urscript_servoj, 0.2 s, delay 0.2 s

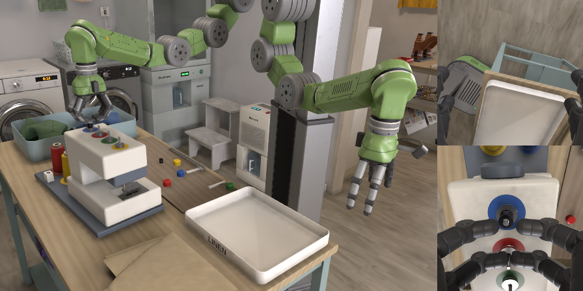R joints -22 44 17 48 126 140 -55, 621 24 1034, 0 0 -100, -92 -40 0, 15, tips 19 -18 131, 18 14 131, -18 7 128, -18 -10 128. L joints 95 -21 74 61 119 150 -123, 47 587 997, 0 0 -100, 84 55 0, 126, tips 18 74 147, 18 -74 147, -18 -74 147, -18 74 147. Torso joints 805. Base. Camera 619 1169 1422, -31 -87 -39, -94 33 1
servoj([-0.3859, 0.7716, 0.2947, 0.8366, 2.2055, 2.4416, -0.9630]) # right
rq_move(224) # right
set_thumb([0.019, -0.018, 0.131]) # right
set_index([0.018, 0.014, 0.131]) # right
set_middle([-0.018, 0.007, 0.128]) # right
set_ring([-0.018, -0.010, 0.128]) # right
servoj([1.6609, -0.3677, 1.2900, 1.0568, 2.0683, 2.6124, -2.1548]) # left
rq_move(0) # left
set_thumb([0.018, 0.074, 0.147]) # left
set_index([0.018, -0.074, 0.147]) # left
set_middle([-0.018, -0.074, 0.147]) # left
set_ring([-0.018, 0.074, 0.147]) # left
set_torso([0.805])
set_base([0.000, 0.000, 0.0000])

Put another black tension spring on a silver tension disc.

servoj([-0.3481, 0.3749, 0.7214, 0.9630, 1.8795, 2.8284, -1.1231]) # right
rq_move(203) # right
set_thumb([0.019, -0.022, 0.131]) # right
set_index([0.018, 0.021, 0.131]) # right
set_middle([-0.018, 0.021, 0.131]) # right
set_ring([-0.018, -0.021, 0.130]) # right
servoj([1.6625, -0.3703, 1.2920, 1.0582, 2.0684, 2.6130, -2.1566]) # left
